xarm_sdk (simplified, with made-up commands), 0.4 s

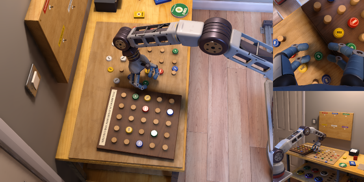R 934 -44 39, -41 30 -86, 61 79 -1, 46, tips 18 -31 131, 18 31 131, -18 31 131, -18 -31 131. Base. Camera 821 720 1370, 11 -47 -88, -99 -11 -6
arm.set_servo_cartesian([934.1, -43.7, 39.0, -179.5, -30.4, 142.1])
arm.set_gripper_position(312)
arm.move_thumb(18.4, -31.2, 131.0)
arm.move_index(18.4, 31.0, 130.7)
arm.move_middle(-18.4, 31.0, 131.1)
arm.move_ring(-18.4, -30.6, 130.6)
base.move(0.0, 0.0, 0.0)

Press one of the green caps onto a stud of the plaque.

arm.set_servo_cartesian([934.0, -42.8, 28.8, -179.5, -30.3, 142.2])
arm.set_gripper_position(274)
arm.move_thumb(18.4, -27.7, 130.9)
arm.move_index(18.4, 26.0, 130.7)
arm.move_middle(-18.4, 25.6, 131.1)
arm.move_ring(-18.4, -25.6, 130.5)
